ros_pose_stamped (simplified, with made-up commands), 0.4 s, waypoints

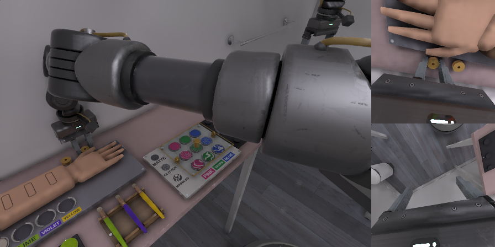R 506 -279 229, 0 0 -100, 0 100 0, 110. L 594 552 15, 0 0 -100, -29 96 0, 27. Base. Camera 20 497 521, 69 -37 -63, -45 -89 2
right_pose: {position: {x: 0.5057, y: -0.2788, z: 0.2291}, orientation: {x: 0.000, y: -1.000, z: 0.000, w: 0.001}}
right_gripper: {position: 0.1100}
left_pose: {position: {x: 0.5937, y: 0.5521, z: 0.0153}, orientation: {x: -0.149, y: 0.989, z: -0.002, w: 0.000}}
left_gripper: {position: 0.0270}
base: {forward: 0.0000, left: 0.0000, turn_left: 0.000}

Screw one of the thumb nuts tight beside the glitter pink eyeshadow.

right_pose: {position: {x: 0.5057, y: -0.2791, z: 0.2291}, orientation: {x: 0.000, y: -1.000, z: 0.000, w: 0.001}}
left_pose: {position: {x: 0.5837, y: 0.5439, z: 0.0706}, orientation: {x: -0.149, y: 0.989, z: -0.002, w: 0.001}}
left_gripper: {position: 0.0189}
base: {forward: 0.0002, left: 0.0000, turn_left: 0.000}
